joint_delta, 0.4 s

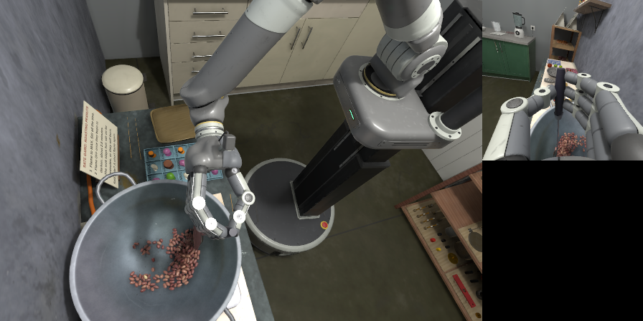R joints -14 44 -3 107 -61 -92 139, 548 377 454, -8 97 -22, 98 12 14, 9, tips 0 -22 175, 30 11 177, 0 11 178, -30 10 177. Torso joints 954. Base. Camera 615 505 950, -21 -47 -86, -98 11 18

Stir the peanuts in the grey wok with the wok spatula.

R507566492429520464423491t500528487i500485494m500481491r500485493
